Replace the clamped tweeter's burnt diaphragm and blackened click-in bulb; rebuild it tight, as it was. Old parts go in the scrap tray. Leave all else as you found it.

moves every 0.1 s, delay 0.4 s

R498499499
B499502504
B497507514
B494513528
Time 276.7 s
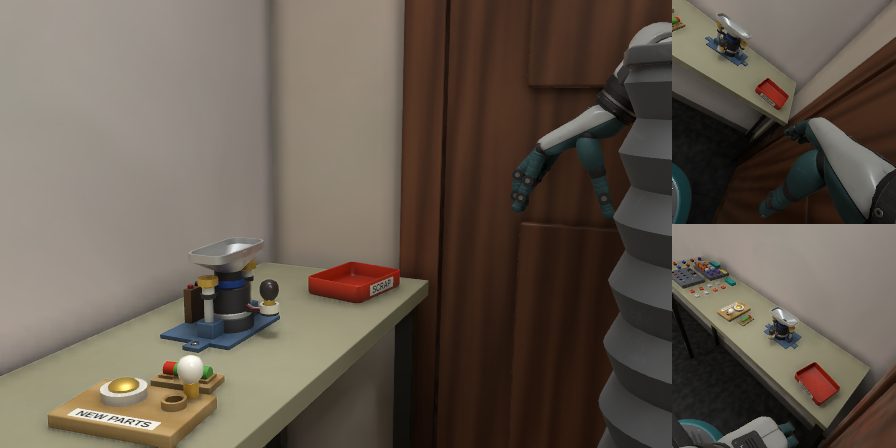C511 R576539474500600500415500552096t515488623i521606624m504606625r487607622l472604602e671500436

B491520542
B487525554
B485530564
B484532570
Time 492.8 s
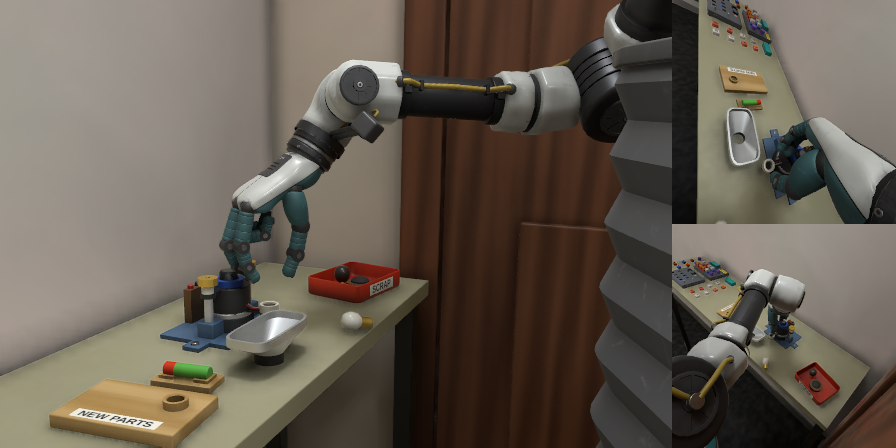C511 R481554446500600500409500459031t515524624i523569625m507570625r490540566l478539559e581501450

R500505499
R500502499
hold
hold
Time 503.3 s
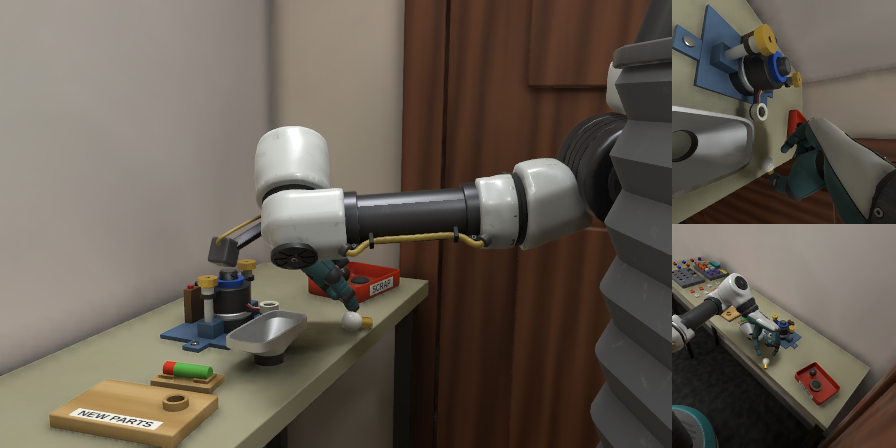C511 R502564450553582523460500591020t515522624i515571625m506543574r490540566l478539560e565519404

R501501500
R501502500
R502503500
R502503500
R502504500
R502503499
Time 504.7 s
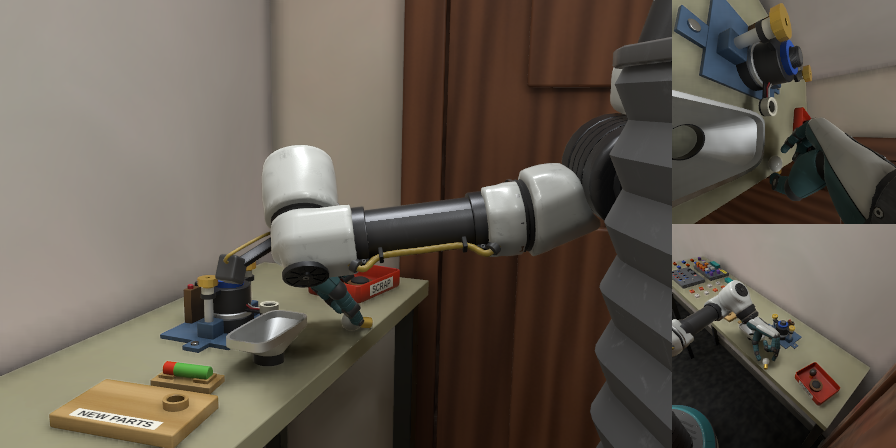C511 R503568451553582523459500591020t515522624i515571625m506543574r490540566l478539560e567520404

R502501500
hold
hold
hold
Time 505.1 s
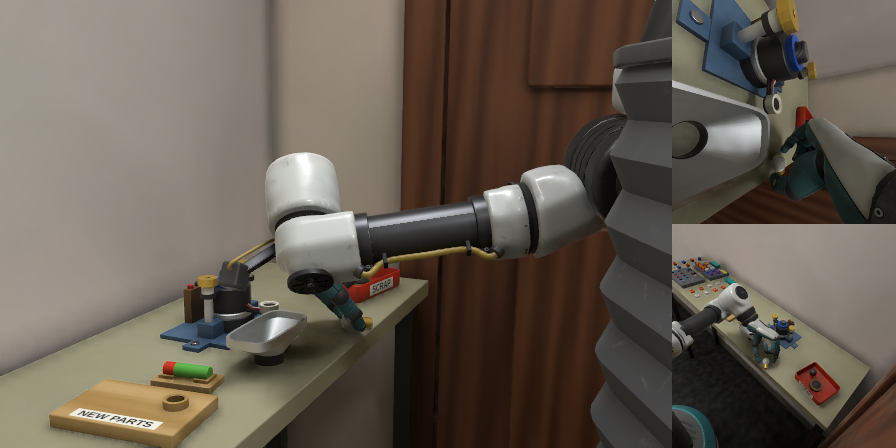C511 R504570452553582523459500591020t515522624i515571625m506543574r490540566l478539560e567520404

Rt500504500i500497500
hold
Rt500504500i500497500
Rt500503500i500497500
Rt500503500i500497500
Rt500503500i500497500
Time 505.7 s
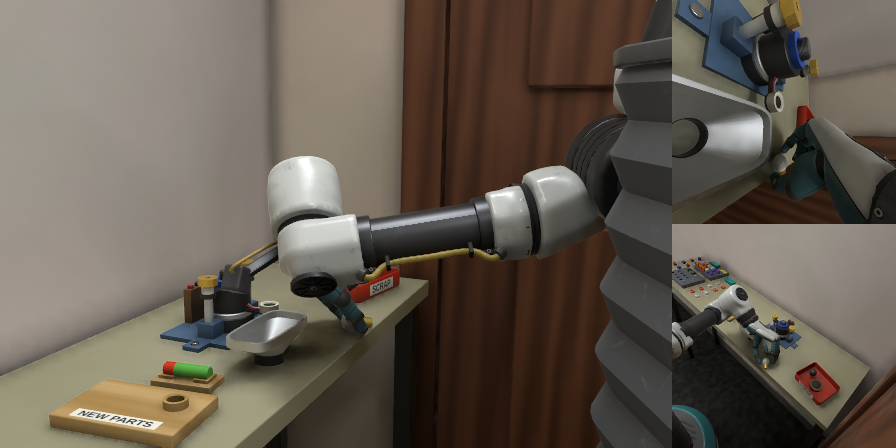C511 R504571452553582523459500591016t515525624i516569625m506543574r490540566l478539560e567520404

Rt500503500i500496500
Rt500503500
Rt500501500i500496500
Rt500502499i500498499m500500499r500500499
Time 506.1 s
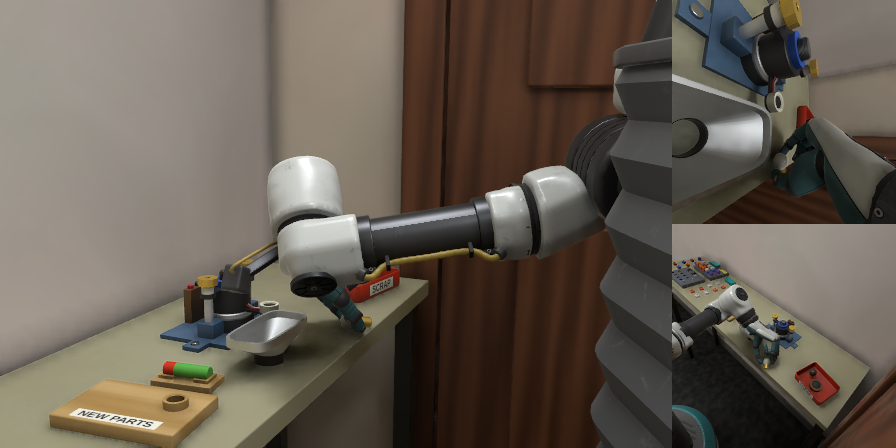C511 R504571452553582523459500591011t515529624i516566625m506543574r490540566l478539560e567520404

Rt500507498i500494498m500500497r500500497l501500498
Rt501508498i501493498
Rm500500497r500500497l501501497
Rm500500497r500500497l501500497
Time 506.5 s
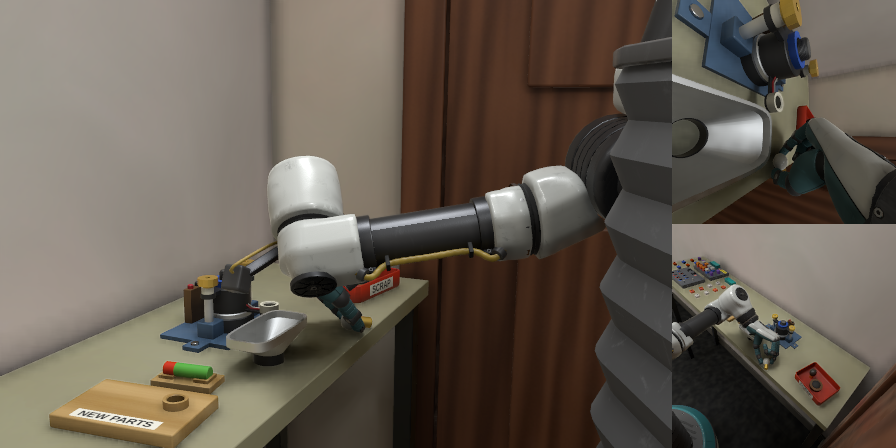C511 R504571452553582523459500591010t515529624i516564625m506543574r490540566l478539560e567520404

Rt500508498m500500497r500500497
Rm500500497r500500497l500500498
Rm500500497r500500497l500500498
R500497499
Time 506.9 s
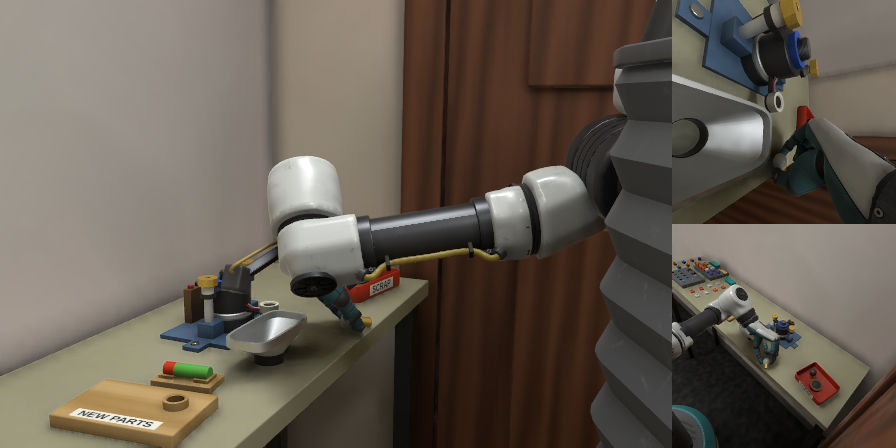C511 R504571452553582523459500591009t515530624i516564625m506544571r490540562l479540556e567520404

R500492499m500500497r500501497l500501498
R500487499499501501500
R500486501497502505500t501507498i500493498m500500497l500501498
R499489502496504510500
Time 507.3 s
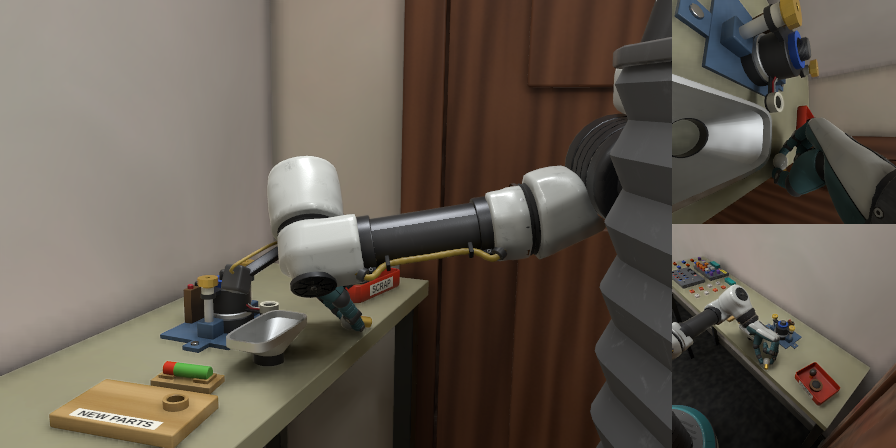C511 R504571452553582523459500591008t515531624i516564625m507544567r490540559l479540554e567520404

R499492503495506514500m500501498r500501499l500501499
R498493504494507516500
R498495504494507517500
R498496504495507517500i501493498r499502499
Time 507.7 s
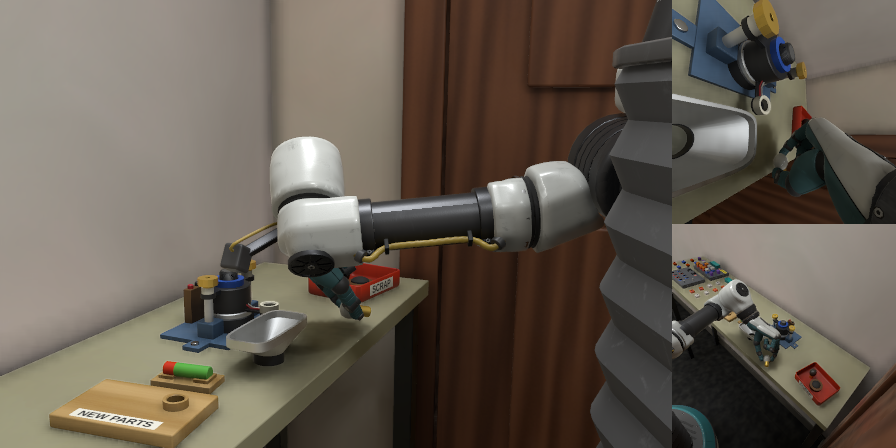C511 R504566452547586519462500593008t515531624i515564625m507544564r490541557l478541552e570520406

R498497503495507517500
R498497504495507518500
R498497503496507518500
R498498503497507518500
